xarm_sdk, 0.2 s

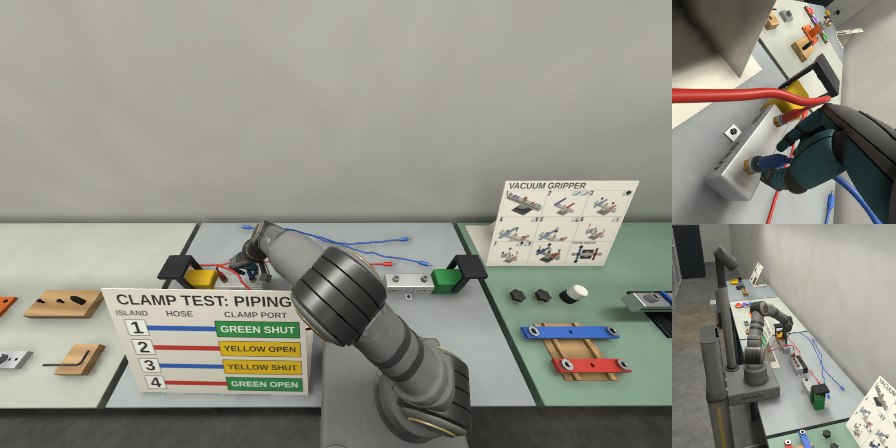R 353 418 101, 11 0 -99, 3 100 0, 14, tips 13 21 105, 13 58 106, 5 37 63. Base. Camera 17 159 701, 66 0 -75, -1 -100 0
arm.set_servo_cartesian([353.0, 418.4, 100.8, -180.0, 6.5, 178.6])
arm.set_gripper_position(147)
arm.move_thumb(12.6, 20.6, 104.5)
arm.move_index(12.5, 57.7, 105.6)
arm.move_middle(5.3, 36.6, 63.0)
base.move(0.0, 0.0, 0.0)

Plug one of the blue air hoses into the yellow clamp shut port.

arm.set_servo_cartesian([354.3, 417.3, 99.3, -179.9, 7.1, 174.1])
arm.set_gripper_position(149)
arm.move_thumb(12.5, 20.5, 104.7)
arm.move_index(12.4, 57.9, 105.5)
arm.move_middle(5.1, 36.7, 64.1)
base.move(-0.1, 0.1, 0.0)
